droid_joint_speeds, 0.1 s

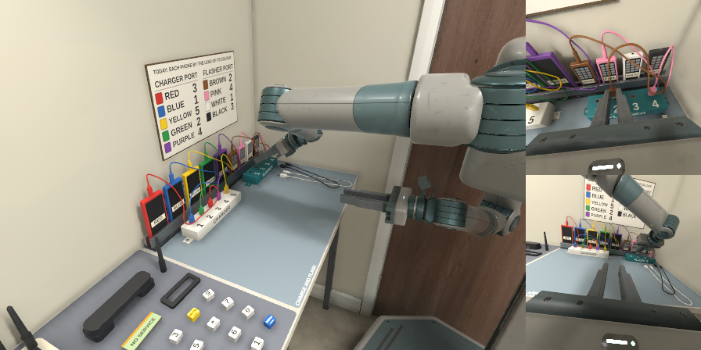R joints -4 5 -78 123 -73 -67 -124, 371 133 113, 96 28 -10, 28 -96 1, 26. L joints 84 10 -115 83 -149 78 114, 805 79 77, 76 28 -58, 34 -94 0, 14. Torso joints 726. Base. Camera 7 814 569, 64 -61 -46, -69 -72 -1

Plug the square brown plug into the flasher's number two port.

[0.00, 0.00, 0.00, 0.00, 0.00, 0.00, 0.00, 0.80, -0.04, -0.02, -0.01, -0.06, -0.02, -0.03, 0.00, 1.00, 0.000, 0.000, 0.000, 0.00]
